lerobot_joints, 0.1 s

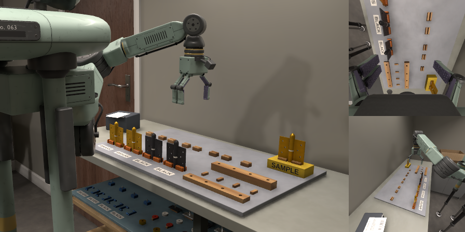R joints -49 113 64 100 61 109 35, 652 -52 220, 0 0 -100, 99 -11 0, 120. Torso joints 618. Base. Camera -294 -798 425, 74 64 -21, 66 -75 2
{"j1.pos": -49.3, "j2.pos": 113.5, "j3.pos": 64.5, "j4.pos": 100.0, "j5.pos": 61.1, "j6.pos": 108.9, "j7.pos": 35.2, "grip.pos": 100, "t1.pos": 618.2, "forward.pos": 0.0, "left.pos": 0.0, "turn_left.pos": 0.0}

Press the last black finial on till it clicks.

{"done": true}
